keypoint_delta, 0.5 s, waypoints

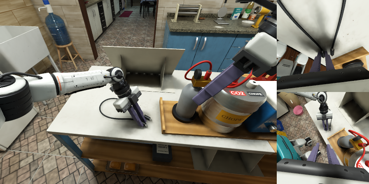R 169 229 221, -37 93 8, 66 20 72, 33. L 17 505 315, 44 85 -29, 55 0 83, 17. Base. Head -5 44. Camera 526, 0 70 72, 100 0 0

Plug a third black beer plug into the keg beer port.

R500500500 L500450500490500487509500515 B500500500 E501500
